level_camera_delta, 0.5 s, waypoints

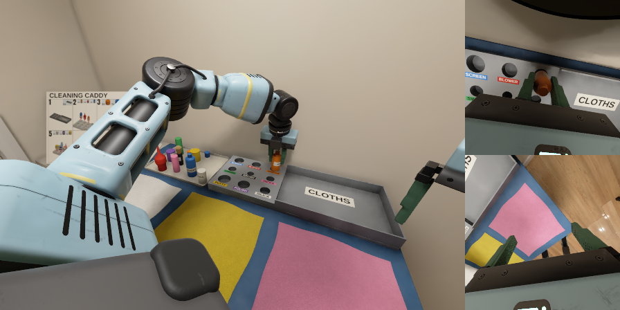R 284 203 131, 0 100 0, 57 0 -82, 110. L 160 334 551, 9 98 18, 90 0 -44, 31. Base. Head 55 30. Camera 407, 0 50 87, 100 0 0

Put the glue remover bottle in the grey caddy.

R500500500 L500505502501499500496 B501500499 E496497
